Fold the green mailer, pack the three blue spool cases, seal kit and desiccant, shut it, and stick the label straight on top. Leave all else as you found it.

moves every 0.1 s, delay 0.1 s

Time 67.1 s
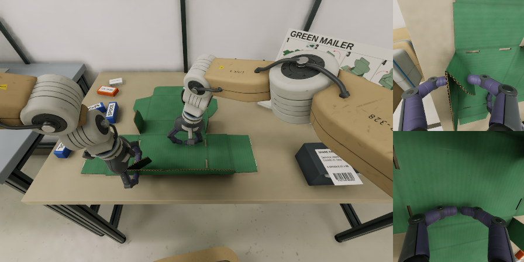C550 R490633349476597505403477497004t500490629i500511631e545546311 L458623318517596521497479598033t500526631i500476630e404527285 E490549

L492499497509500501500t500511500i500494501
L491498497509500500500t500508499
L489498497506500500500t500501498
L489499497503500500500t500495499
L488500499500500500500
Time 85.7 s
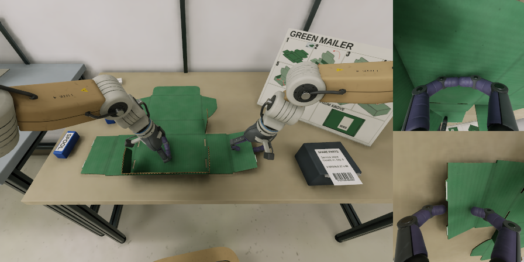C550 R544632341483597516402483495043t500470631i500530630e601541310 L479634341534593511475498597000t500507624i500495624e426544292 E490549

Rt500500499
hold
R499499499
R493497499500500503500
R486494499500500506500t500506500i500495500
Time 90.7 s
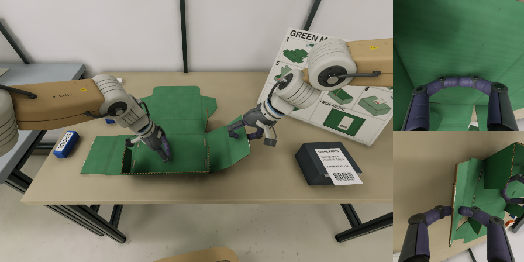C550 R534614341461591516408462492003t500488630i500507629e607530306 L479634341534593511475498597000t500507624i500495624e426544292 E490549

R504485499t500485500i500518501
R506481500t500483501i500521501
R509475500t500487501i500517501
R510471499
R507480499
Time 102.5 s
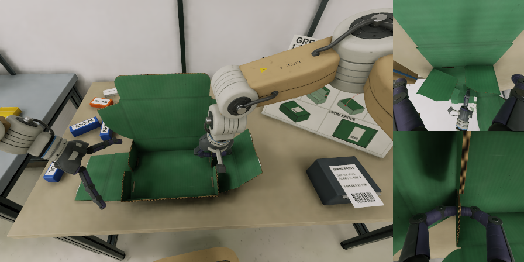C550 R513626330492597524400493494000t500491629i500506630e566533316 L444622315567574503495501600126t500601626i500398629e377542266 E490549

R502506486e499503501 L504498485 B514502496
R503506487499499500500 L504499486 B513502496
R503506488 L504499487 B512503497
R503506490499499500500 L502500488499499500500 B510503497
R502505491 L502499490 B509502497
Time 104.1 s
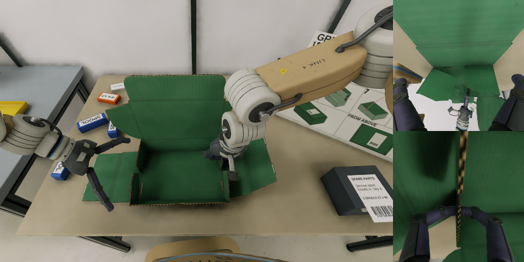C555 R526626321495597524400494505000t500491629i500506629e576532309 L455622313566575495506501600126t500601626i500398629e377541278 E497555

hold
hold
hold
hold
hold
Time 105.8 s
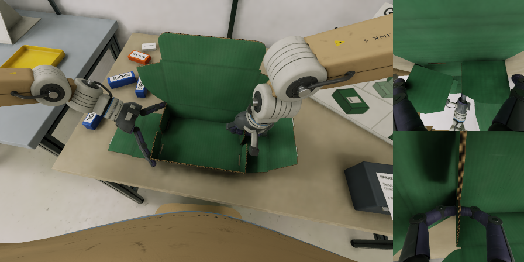C561 R537624319498597525402494517000t500491629i500506629e585530300 L479624320580559486516500599126t500601626i500396627e389551296 E504560

L501496506501499500500
L500497502501498500500t500495504
L500497500501498500500t500495504
L500497499501498500500t500496504
L500498499501498500500t500496503
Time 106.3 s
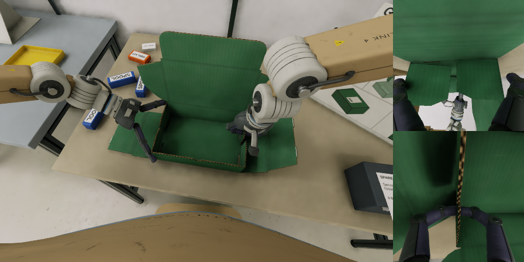C561 R537624319498597525402493517000t500491629i500506629e585530300 L479623322580559489514498599126t500594633i500396627e388550295 E504560

L499498500501498500500t500496503
L500498500501498500500t500495504
L500498499501498500500
L500498499501498500500t500497503
L500498500501498500500t500496503
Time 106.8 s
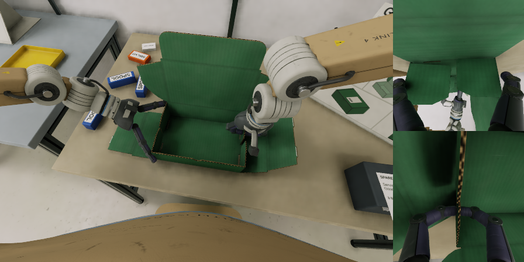C561 R537624319498597525402493517000t500491629i500506629e585530300 L478622322581559493511496599126t500588638i500396627e386550293 E504560

L500498500t500495503
Lt500495503
L501498499
Lt500497502
Lt500499500i500506505
Lt500495502i500512509
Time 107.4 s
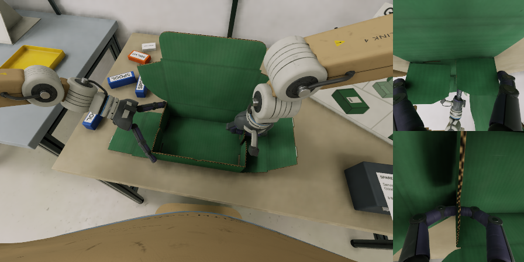C561 R537624319498597525402493517000t500491629i500506629e585530300 L478622322581558494510496599126t500583641i500396627e385550293 E504560

Lt500490504i500517512
Lt500489505
Lt500489504
L502500499i500512508
Lt500490504
hold
L502501498
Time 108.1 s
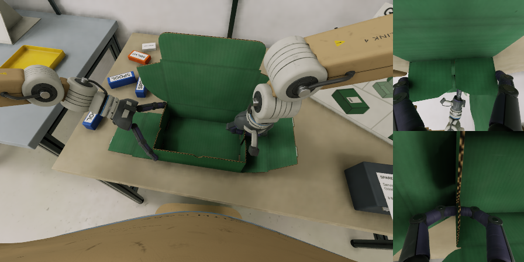C561 R537624319498597525402494517000t500491629i500506629e585530300 L478622322581558494510496599126t500579643i500402631e385550293 E504560

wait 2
Rt500513492i500480486
R500504498t500507496i500489494 Lt500489504i500511507
R500503498t500499500i500499500
R501502497t500498500i500502500
R501498497t500499500i500501500
R503480495499499502500t500498500i500503500
R506460493498498504500t500495500i500507500 L501500498
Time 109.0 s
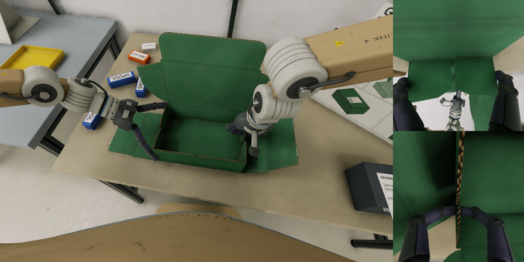C561 R537623317497597524402493516002t500489629i500507630e587528299 L478622322581558494510496599126t500578643i500401631e385550292 E504560

R510453491497498505500t500483501i500522500
R514454489496498505500t500482502i500525500
R520460488495499507500i500516500
R526466486494499508500i500506500
R532477484494499508500e549493470 L501501498
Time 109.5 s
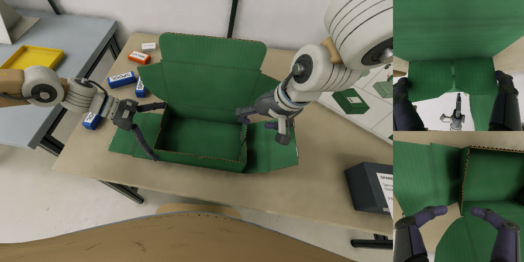C561 R544601312486597518402483514044t500470631i500531630e607516290 L478622322581558494510496599126t500578643i500401631e385550292 E504560

R535489484495499507500i500499500
R539500485497499506500t500501499 Lt500489504i500510507
R541508485498499506500
R542512485498499506500
R542513484498500505500
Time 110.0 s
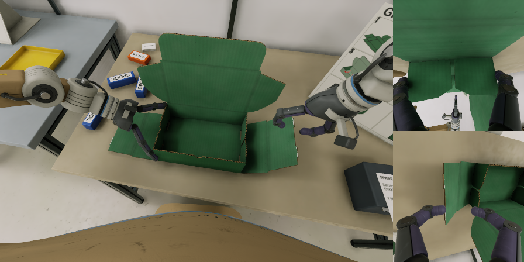C561 R564599304474596512405472513043t500470630i500530630e631523269 L478622322581558494510496599126t500578643i500401631e385550292 E504560

R541513485499500505500 L500500498
R538512486499500504500
R525507490
R509502496500500501500
hold
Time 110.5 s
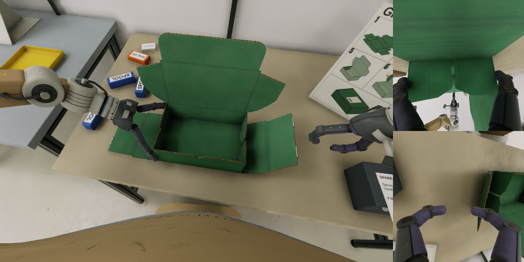C561 R581605298467594511407465514043t500470630i500530630e640530252 L477622322581559494510496599126t500578643i500401631e384550293 E504560

Li500509506
R499501499 L500501499
R497518500
R494535502
R487539503e493511520 L500500499
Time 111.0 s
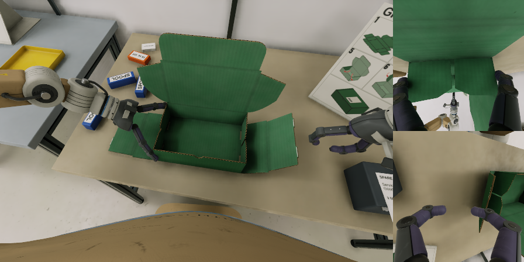C561 R580610299466594510407465514043t500470630i500530630e640533255 L478622322581558494510496599126t500578643i500401631e385551293 E504560

R479533503
R468523505500500498500
R460514506
R456507506501500500500 L499500499
R459502505502500503500i500500501
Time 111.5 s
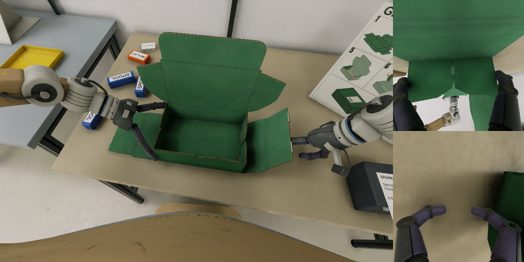C561 R565624302468594509407467514043t500470630i500530630e630537272 L478622322581559494510496599126t500578643i500401631e385550293 E504560

R468498504502500506500 Lt500488505i500508506
R476494503501500507500
R484490501501500507500
R489485500501499506500
R493480500501499506500i500501500
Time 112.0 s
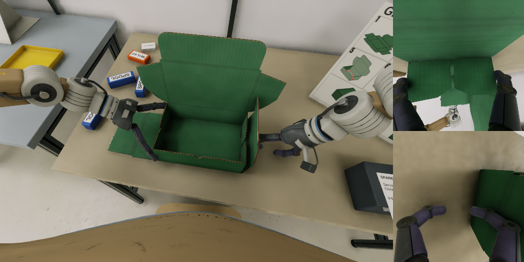C561 R551622304458590511411457513042t500470630i500529631e627538275 L478622322581559495510495599126t500577644i500400630e385550292 E504560

R494477501501500506500e504490495
R491480501501500506500
R487485501501499505500i500502500
R482492502501500505500 Lt500490503i500510507
R479496502501500504500i500503500
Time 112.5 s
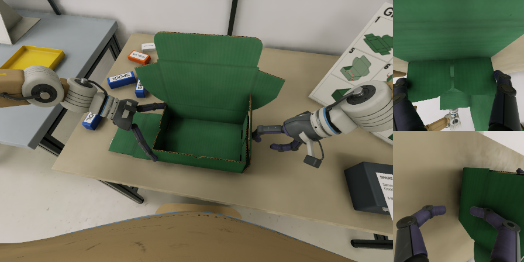C561 R546613305449585513415448511042t500470630i500528630e628536275 L478622322581558494510495599126t500577644i500399630e385550293 E504560

R477498502501500504500
R477498502
R480499502i500504502
R483502501500500499500i500506504
R487505500499500495500i500508505
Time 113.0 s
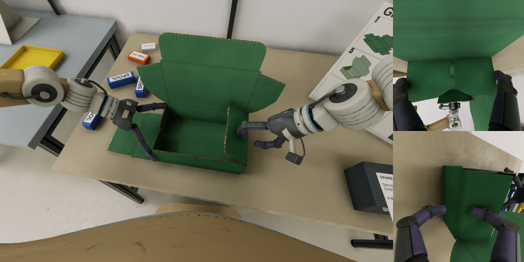C561 R535612307445583513418444511039t500470630i500526627e622538281 L477622322581559494511495599126t500577644i500399630e385550293 E504560

R491508500499500492500t500499500i500509505
R495511500499501489500
R497513499498501488500t500503500i500498501
R498514499498501487500t500505499i500493498e468491521
R500513499498501487500t500505499i500491497
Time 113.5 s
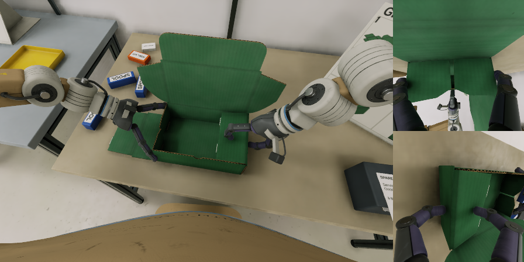C561 R532617307459590511410458513046t500471630i500533632e609535291 L478622322581558494511495599126t500577644i500399630e385550293 E504560

R500512499499500487500i500493498
R500511499499500489500
R501510499498500490500i500498501
R502509499498501491500i500499501
R503507499499501493500t500504499i500497500
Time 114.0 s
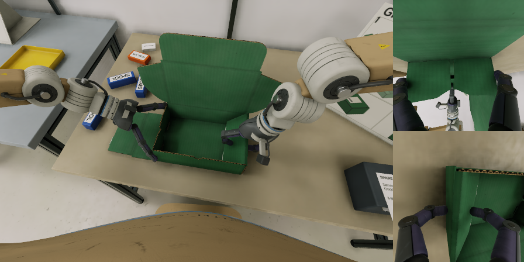C561 R532624307478597508404477514037t500474629i500528629e595533298 L478622322581558494511495599126t500577644i500399630e385550293 E504560

R503505499500500495500i500495499
R503503498500500497500t500503500i500494499
R503503498500500497500t500503500i500494499
R504502498t500504499i500494499
R503501499500500499500t500505499i500494499
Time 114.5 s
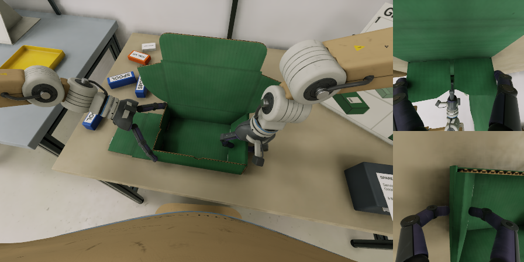C561 R534626306486599507402485515029t500478628i500524629e592534299 L478622322581558494511495599126t500577644i500399630e385550293 E504560

R503501499500500499500t500505499i500493499
R503500499t500505499i500492498
R503500499t500505499i500492498
R503500499t500506499i500491498
R503500498500500499500t500506499i500491497
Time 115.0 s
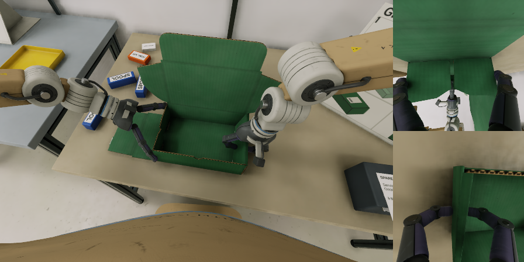C561 R535627306487599507402486515017t500484627i500518628e592534299 L478622322581558494511495599126t500577644i500399630e385550293 E504560

Rt500506499i500491497 Lt500490504i500511508
R501499499t500507498i500490496
Rt500508498i500491497
Rt500508497i500491496
Rt500509497i500490496
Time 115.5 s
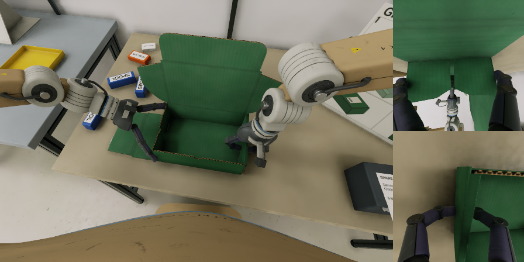C561 R536627306488599507402487515006t500489627i500511628e592534299 L478622322581558494510495599126t500577644i500399630e385550293 E504560

R499499499500500501500t500510496i500488495
R499499499500500503500t500511495i500487494
R498499499501500506500i500486492
R498498499502499508500t500511494i500485491
R498498500501499508500t500512493i500484490
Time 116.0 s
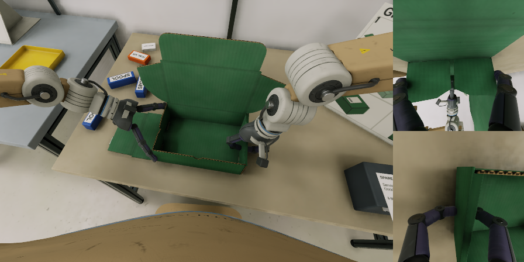C561 R536627306482598508403481515005t500490628i500512630e597535297 L478622322581558494510495599126t500577644i500399630e385550293 E504560

hold
Ri500482488
R498498499501500501500
hold
L502500498
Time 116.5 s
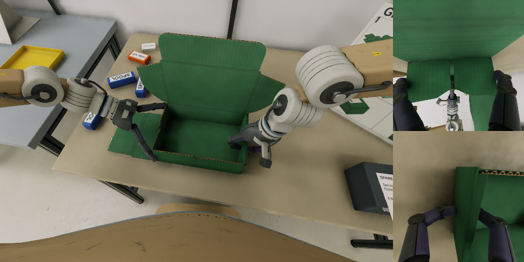C561 R536627306479597509404477515005t500490628i500512630e599536296 L477622322581558494510495599126t500577644i500399630e385550292 E504560

Lt500493503i500509507
L501500497t500498501i500503502
L501499495t500501499i500499499
L500499494t500503498
L497497495t500504497i500498499
L483491493498502503500t500520485i500498499
L469484492497505506500t500523481i500499499
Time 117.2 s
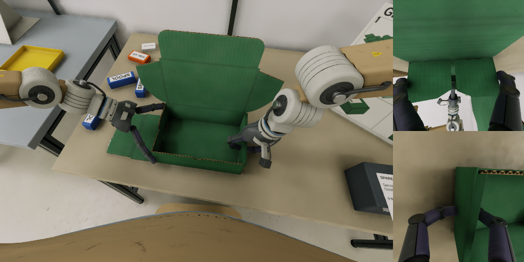C561 R535626306478597509404477515005t500490628i500512630e599536296 L476622320581559494511496599126t500583640i500398629e382548291 E504560

L464481492498504510500t500516487
L466480492500503513500t500504496
L470481493501502516500t500501499
L473483495501501517500
R501499499 L483488497501500511500
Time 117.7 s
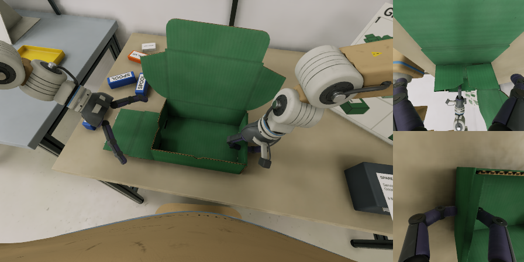C561 R535626306478597509404477515005t500491628i500512630e599536296 L458613317566575490516500599126t500600627i500398629e376536286 E504560

L494495498
L500498499500501501500
L501498499500501501500
hold
hold
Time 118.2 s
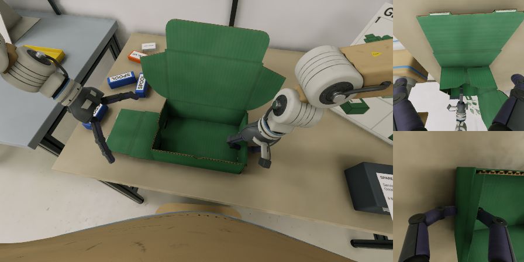C561 R535626306478597509404477515005t500491628i500512630e599536296 L455611316561579490516500599126t500601627i500398629e376534285 E504560

Lt500497503i500503503
Lt500489510i500512509
Lt500480516i500522515
Lt500477515i500524514
Lt500484510i500517510
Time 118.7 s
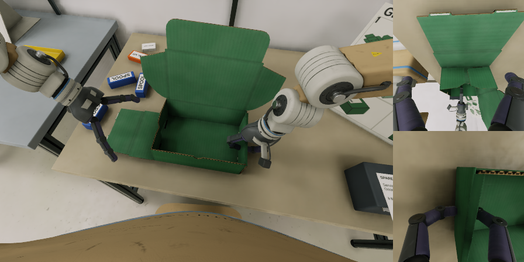C561 R535626306478597509404477515005t500491628i500512630e599536296 L455611316560579490516500599126t500586639i500413640e376534285 E504560

hold
Li500504502
hold
Rt500510493i500484490 L502497498499499500500t500495500i500506500
R501499499503500497500t500508495i500488493 L507489496496493500500
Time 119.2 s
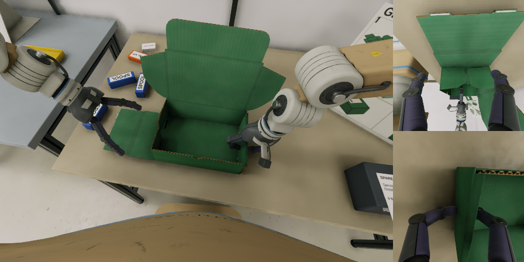C561 R535626306478597509404477515005t500491628i500512630e599536296 L455611316560579490516501599126t500574646i500426647e376534285 E504560

R501499498507501493500t500507496i500490494 L512479493493487501500i500504500
R501498498508501491500t500505497i500492496 L513474491491484501500t500497500i500504500
R501498499508501491500i500493496 L514473491491484501500t500497500i500504500
R501498499509501491500t500504498i500494497 L515474492491484500500t500497500i500504500e500489500
R501498499508502492500i500495497 L516476493490484500500t500497500i500504500
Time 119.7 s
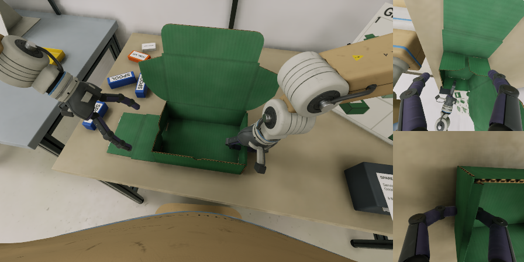C561 R536626306492598520402489514005t500490628i500512630e586533300 L461600313561579494491514599115t500567646i500435647e375530284 E504560

R501499499505501495500t500505498i500494498 L517481494490485500500t500497500i500504500
R501499499 L518486495490487499500t500497500
L520491497490488498500t500497499i500503499
L522495498490488498500t500497499i500503499
L523497499490489498500t500497500i500504500
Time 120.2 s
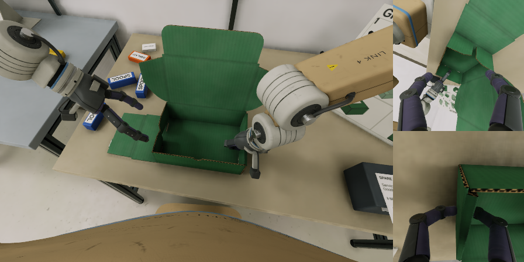C561 R536627307498596526401494514005t500491629i500512631e581533301 L470594311563577496466532589104t500561646i500441647e379529288 E504560

L522497498490489498500t500497500i500505500
Ri500494497 L522498499490488498500t500497500i500506500
L522498499491488498500t500497500i500505500
L522498499491489498500t500497500i500505500
L522498498490489498500t500497500i500505500e514501511
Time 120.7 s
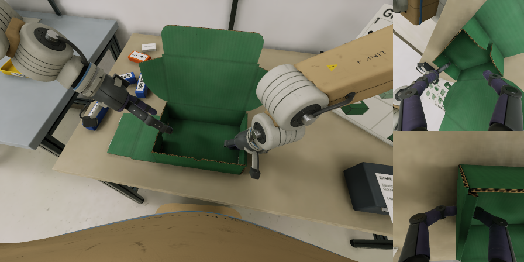C561 R536627306498597526401494514005t500491629i500512631e581533301 L482593311567574496450548572093t500557646i500447646e385531294 E504560

L522497499490488498500t500496500i500505500
L522497499491488498500t500496500i500505500
L523498499491489497500t500496500i500505499
L524500499491489498500t500496500i500505498
L529502503491489499500t500496500i500506495
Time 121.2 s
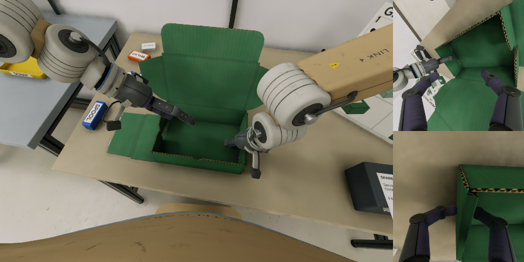C561 R536626306498597526401494514005t500491629i500512630e581532301 L493592311570571497439562550079t500551646i500455646e393532300 E504560

L534505507492490500500t500496500i500506493
L541509511494490501500t500496500i500505493
L546513514495491501500t500497500i500504493e547506519
L548515516495491502500t500496498i500504493
L546514516495491502500t500495495i500504493
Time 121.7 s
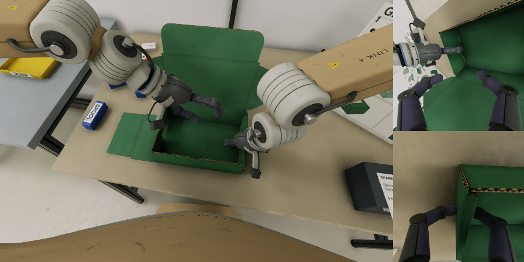C561 R536626306498597526401494514005t500491629i500512630e581532301 L514597317569572499431566530064t500545646i500464636e415535310 E504560

L529508509t500495494i500505496
Lt500495493i500505498
L500499500t500496493i500505499
Lt500496494i500505500
Lt500496495i500505500
